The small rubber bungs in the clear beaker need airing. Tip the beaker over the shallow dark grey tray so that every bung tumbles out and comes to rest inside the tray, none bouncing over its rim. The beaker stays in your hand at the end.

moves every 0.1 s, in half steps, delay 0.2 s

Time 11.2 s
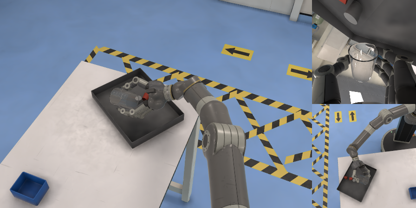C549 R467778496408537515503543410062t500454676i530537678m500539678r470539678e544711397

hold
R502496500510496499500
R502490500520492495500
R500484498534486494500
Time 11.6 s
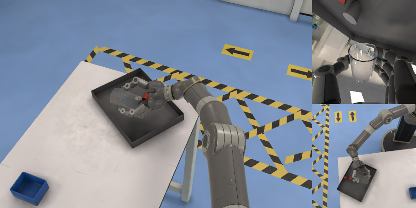C549 R467778496408537515503543410062t500454676i530537678m500539678r470539678e544711397

R498480498546482494500
R500478500552480495500
R500478500554478495500
R502480500556478495500e518500499
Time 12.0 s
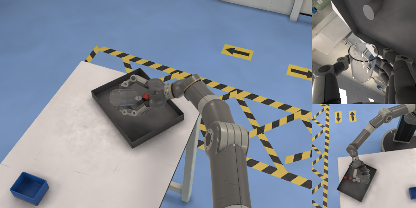C549 R467775496408537515515567428062t500454676i530537678m500539678r470539678e545709397

R502480500556478493500e522500499
R500482498556478493500e518498497
R500484498556480495500
R498484498556480495500
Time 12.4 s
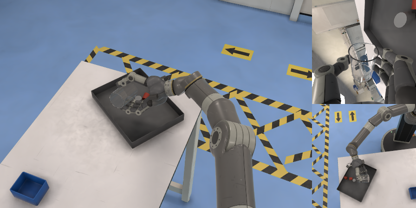C549 R467770496407535515528590467062t500454676i530537678m500539678r470539678e549709396

R502484500556480493500
R502486500556480493500
R500488500556480495500
R500488500558480495500
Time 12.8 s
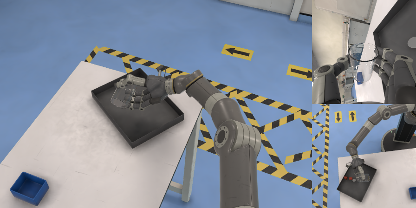C549 R467767496407533515535593513062t500454676i530537678m500539678r470539678e552708396

R500488500558482493500
R500490498556482493500
R500492498556482493500
R502494500558482495500
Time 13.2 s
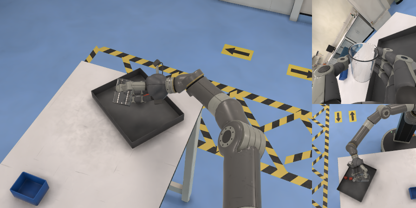C549 R467764496406530515533575557062t500454676i530537678m500539678r470539678e555709396

R500494500558482495500
R500496500556482493500
R500496500554484493500
R500496498548486494500
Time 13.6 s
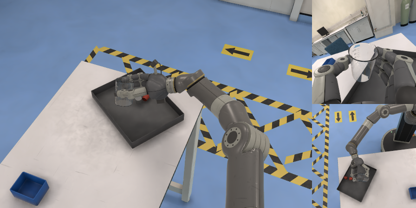C549 R467763496405528515526540588062t500454676i530537678m500539678r470539678e558711396

R500498498540488496500
R500500500530492498500
R500500500518496497500
R500498498508498498500
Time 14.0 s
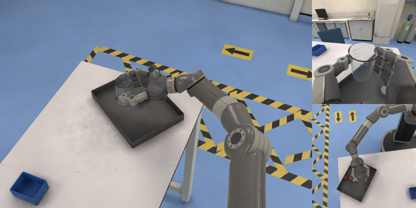C549 R467763496405526515517506598062t500454676i530537678m500539678r470539678e560713396

hold
R500500500
R500500500500500500500
hold
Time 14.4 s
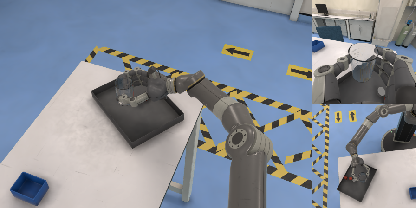C549 R467763496405526515516500599062t500454676i530537678m500539678r470539678e561713396

hold
hold
R500498500
hold
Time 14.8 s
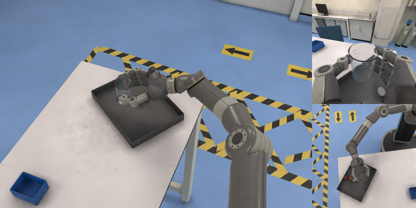C549 R467763496405526515516500599062t500454676i530537678m500539678r470539678e561713396

hold
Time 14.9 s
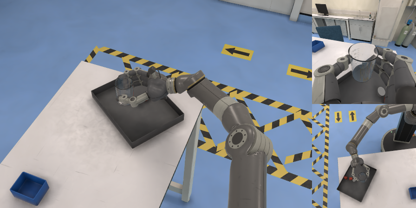C549 R467763496405526515516500599062t500454676i530537678m500539678r470539678e561713396

hold
hold
hold
hold
hold
hold
hold
hold
hold
hold
hold
hold
hold
hold
hold
hold
hold
hold
hold
Rt500515498m500491498r500490498
done
